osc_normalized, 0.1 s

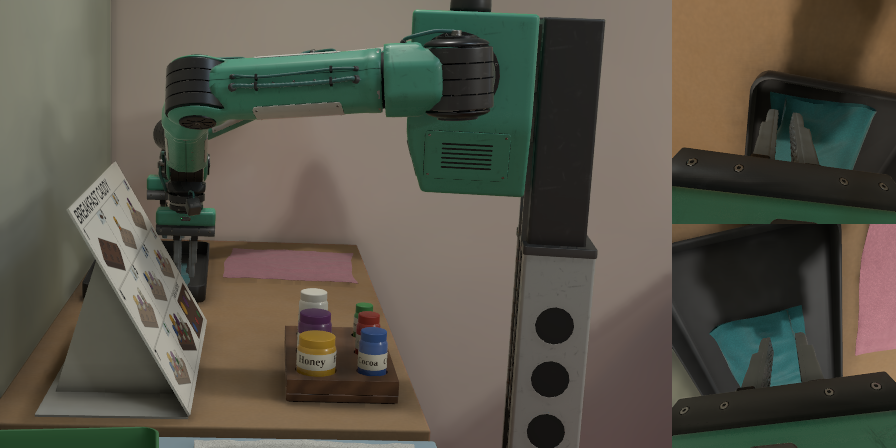R 648 -309 79, -1 0 -100, -98 -19 1, 26. L 567 -77 54, 0 0 -100, 98 20 0, 14. Base. Camera 103 1872 547, 9 -98 -19, -99 -10 4

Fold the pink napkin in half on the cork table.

[0.000, 0.000, 0.000, 0.000, 0.000, 0.000, 0.53, 0.001, 0.000, 0.120, 0.000, -0.001, 0.025, 0.37, 0.000, 0.000, 0.000]
